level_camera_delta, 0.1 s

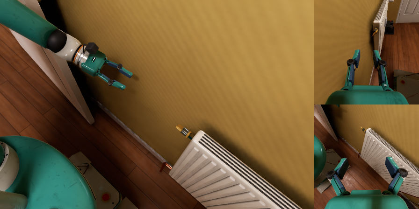R 130 432 -97, 10 60 79, 97 -22 5, 96. L -65 568 390, 88 35 -32, -40 19 -89, 36. Camera 1429, 7 88 47, 100 -7 0

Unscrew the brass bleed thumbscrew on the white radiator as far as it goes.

R500500500 L530528485506511486498
